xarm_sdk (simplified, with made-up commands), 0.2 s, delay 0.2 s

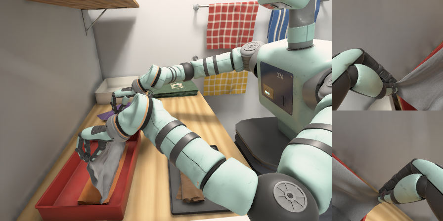R 670 -81 950, 39 -3 -92, 92 -7 39, 0, tips 10 33 106, 14 43 105, 3 42 106. L 689 184 950, 38 -3 -92, -92 6 -39, 0, tips 10 -31 105, 14 -42 105, 3 -40 105. Base. Camera 489 589 1258, -1 -90 -43, -100 3 -5
right.set_servo_cartesian([670.0, -81.5, 950.0, 157.1, 0.2, 85.8])
right.set_gripper_position(0)
right.move_thumb(9.9, 32.9, 105.8)
right.move_index(14.4, 42.9, 105.4)
right.move_middle(3.1, 41.8, 105.8)
left.set_servo_cartesian([688.8, 183.8, 949.7, -157.3, -0.2, -94.1])
left.set_gripper_position(0)
left.move_thumb(10.4, -30.9, 104.6)
left.move_index(14.4, -41.8, 105.1)
left.move_middle(3.2, -40.4, 105.2)
base.move(0.0, 0.0, 0.0)

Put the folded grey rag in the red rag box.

right.set_servo_cartesian([692.1, -83.8, 934.4, 154.0, 0.0, 86.2])
right.move_thumb(14.1, 55.5, 96.8)
right.move_index(16.1, 29.1, 99.1)
right.move_middle(3.4, 35.6, 102.0)
left.set_servo_cartesian([710.7, 182.6, 935.0, -154.1, 0.0, -94.0])
left.set_gripper_position(1)
left.move_thumb(14.2, -49.5, 97.2)
left.move_index(16.2, -30.2, 100.5)
left.move_middle(4.2, -34.9, 101.6)
